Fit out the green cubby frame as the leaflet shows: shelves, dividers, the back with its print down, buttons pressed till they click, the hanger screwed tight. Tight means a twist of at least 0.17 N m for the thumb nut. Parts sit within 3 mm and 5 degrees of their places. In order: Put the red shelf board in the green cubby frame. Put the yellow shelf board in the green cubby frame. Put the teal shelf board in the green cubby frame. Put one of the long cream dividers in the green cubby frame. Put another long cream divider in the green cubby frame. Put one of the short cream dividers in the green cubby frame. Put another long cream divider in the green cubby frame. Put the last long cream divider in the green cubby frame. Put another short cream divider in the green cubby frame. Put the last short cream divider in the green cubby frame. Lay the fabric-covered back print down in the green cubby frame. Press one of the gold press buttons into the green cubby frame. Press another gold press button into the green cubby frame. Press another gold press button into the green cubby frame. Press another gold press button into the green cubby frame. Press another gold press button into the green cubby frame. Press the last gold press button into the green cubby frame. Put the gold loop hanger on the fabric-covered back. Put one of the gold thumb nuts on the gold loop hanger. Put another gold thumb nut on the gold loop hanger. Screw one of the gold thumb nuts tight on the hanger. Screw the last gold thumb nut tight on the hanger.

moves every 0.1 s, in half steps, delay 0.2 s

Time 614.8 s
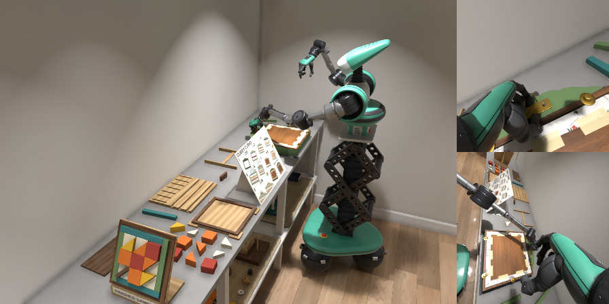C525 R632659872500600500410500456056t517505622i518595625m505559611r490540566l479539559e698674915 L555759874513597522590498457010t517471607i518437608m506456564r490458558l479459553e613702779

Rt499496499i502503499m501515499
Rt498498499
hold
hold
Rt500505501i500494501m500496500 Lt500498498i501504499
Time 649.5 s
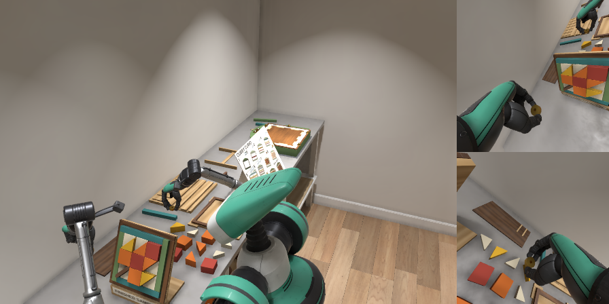C525 R446722583499600501410499543017t515530624i524562626m507562625r489542556l478542551e535719599 L399685473500600500550500414009t516469624i516436625m507455563r490457556l478458551e435700402

R507496497
hold
Lt499490497
hold
R502494499 L502494499
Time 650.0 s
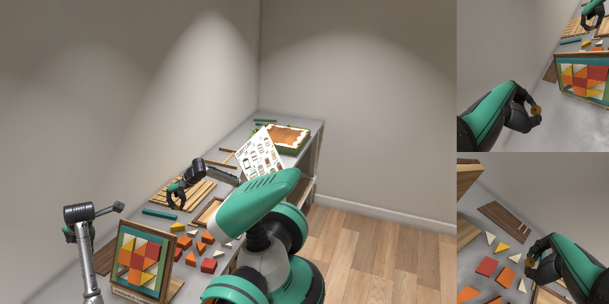C525 R450720581500600501410500543017t515530624i524562626m507562625r489542556l478542551e537718600 L399685473500600500550500414009t516470624i516436625m507455563r490457556l478458551e435700402

R502482499e500490496 L504482498e502492508
R502466499501500502500e500480491 L504466498501500502500e503480512
R504452498e501466488 L505452497e508464512
R505446497e496464487 L505446497e507458514
R502442499e496460487 L504442498e508452516
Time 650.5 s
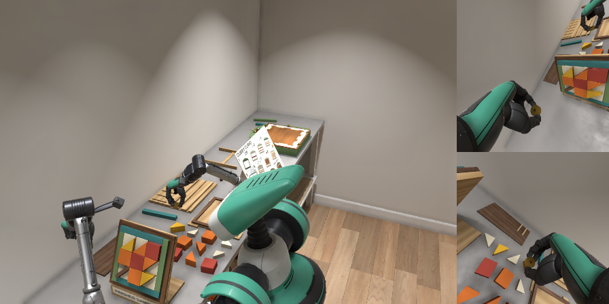C525 R450715581499600501410499543017t515530624i524562626m507562625r489542556l478542551e537716599 L399680472499600500550501414009t515470624i516436625m507455563r490457556l478458551e435698404

R500452500e500460487 L500450500e510454511
R498454501e503458488 L498454501e511454508
R500456500e503458488 L500456500e512456506
R499456498501500502500e504458489 L500456500t502490497e511456504
R500458500e504462489 L500458500e509458505
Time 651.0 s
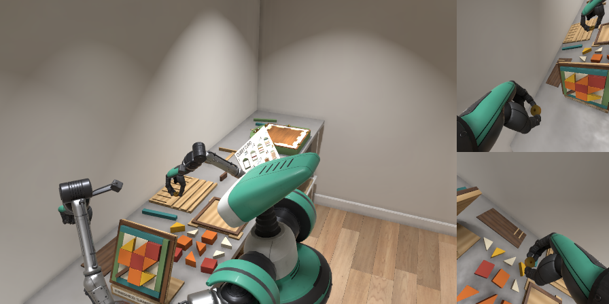C525 R450702581499600501410499543017t515530624i524562626m507562625r489542556l478542551e536705595 L400667472499600500550501414009t515470624i516436625m507455563r490457556l478458551e437686407

R500458500e501462488 L498460501e510460506
R500458500e501460488 L498458501e510458506
R500460500e501460488 L499458503e510458506
R500458500e499460489 L500458500e508458507
R498460501499500498500e497464488 L498462501e508462507
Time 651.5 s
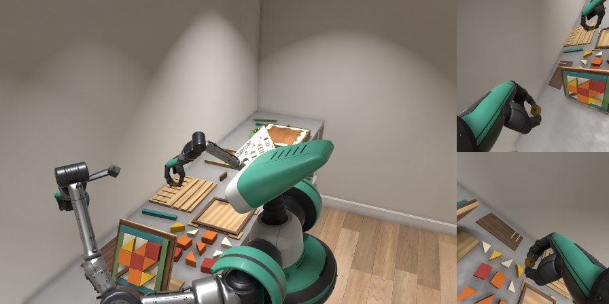C525 R450691581499600501410499543017t515530624i524562626m507562625r489542556l478542551e537695593 L400656472499600500550501414009t516469624i516436625m507455563r490457556l478458551e440675408

R498468501e498468487 L498470501e508468507
R497482499e501478488 L496480502e505478506
Re501492493 L498492501e503490505
L500500500499500498500
hold
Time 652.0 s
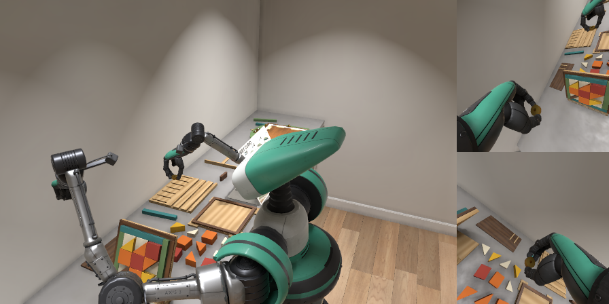C525 R450684581500600501410500543017t515530624i524562626m507562625r489542556l478542551e537687590 L399649472499600500550501414009t516469624i516436625m507455563r490457556l478458551e442666410

L500496500500500500500
hold
hold
hold
B500497500
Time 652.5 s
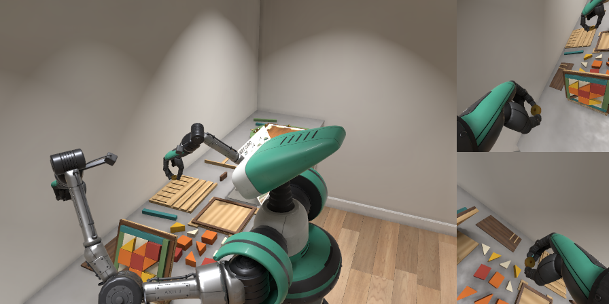C525 R450684581500600501410500543017t515530624i524562626m507562625r489542556l478542551e537687589 L399649473500600500550500414009t516469624i516436625m507455563r490457556l478458551e442666411

B500494500
B500491500
B500489500
B500486500
B500483500
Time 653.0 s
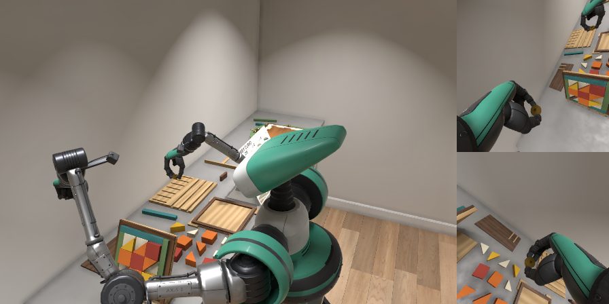C525 R451684583500600501410500543017t515530624i524562626m507562625r489542556l478542551e538687591 L400649475500600500550500414009t516469624i516436625m507455563r490457556l478458551e443666412

B500480500
B500477500
B500475500
Rt501511497i498492497m499494497r500501500 B500472500
B500469500
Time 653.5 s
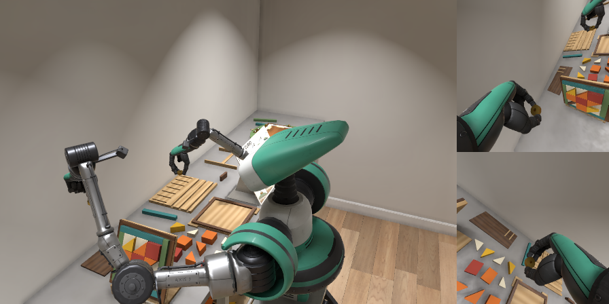C525 R455684592500600501410500543017t515530624i524562626m507562625r489542556l478542551e542687599 L404649483500600500550500414009t516469624i516436625m507455563r490457556l478458551e447666421

B500466500
Ri499493498m500496498 B500464500
B500461500
B500459500
B500456500
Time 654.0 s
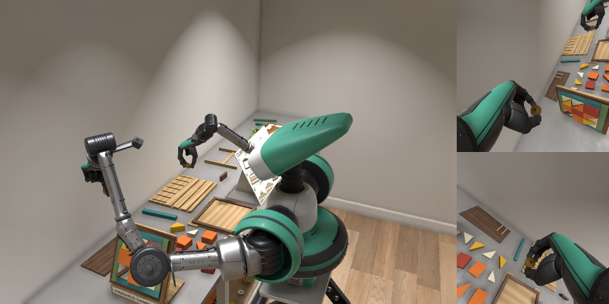C525 R462684607500600501410500543017t515529624i523562625m506561624r490543556l478542551e548687614 L412649499500600500550500414009t516469624i516436625m507455563r490457556l478458551e453666435

B500454500
B500452500
B500450500
B500448500
B500446500
